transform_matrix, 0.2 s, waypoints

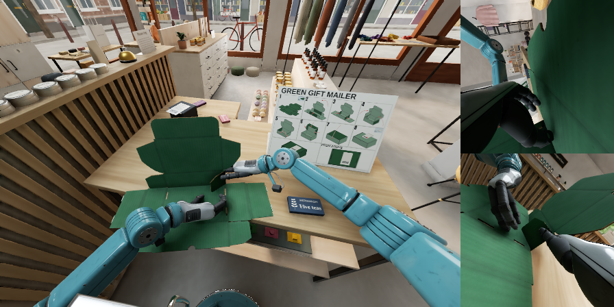R 518 37 817, 3 27 -96, 14 95 28, 29, tips 55 105 73, 23 143 98, 5 154 101. L 420 115 836, 84 -7 -54, 3 100 -8, 54, tips 15 -13 124, 22 -83 125, 4 -81 126. Base. Head 8 45. Camera 162 11 1327, 70 10 -70, 14 -99 0
right matrix: -0.990 0.137 0.027 0.518 0.139 0.951 0.275 0.037 0.012 0.276 -0.961 0.817; gripper: 0.029; thumb: 0.055 0.105 0.073; index: 0.023 0.143 0.098; middle: 0.005 0.154 0.101
left matrix: -0.544 0.034 0.838 0.420 -0.047 0.996 -0.071 0.115 -0.838 -0.078 -0.541 0.836; gripper: 0.054; thumb: 0.015 -0.013 0.124; index: 0.022 -0.083 0.125; middle: 0.004 -0.081 0.126
base: 0.000 0.000 0.000
head: 0.139 0.784

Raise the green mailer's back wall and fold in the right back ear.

right matrix: -0.992 0.120 0.032 0.490 0.124 0.952 0.280 0.041 0.004 0.282 -0.959 0.806; gripper: 0.030; thumb: 0.055 0.105 0.074; index: 0.031 0.145 0.094; middle: 0.004 0.153 0.102
left matrix: -0.585 0.042 0.810 0.420 -0.033 0.997 -0.076 0.113 -0.810 -0.071 -0.582 0.818; gripper: 0.048; thumb: 0.019 -0.023 0.123; index: 0.023 -0.086 0.125; middle: 0.004 -0.078 0.125
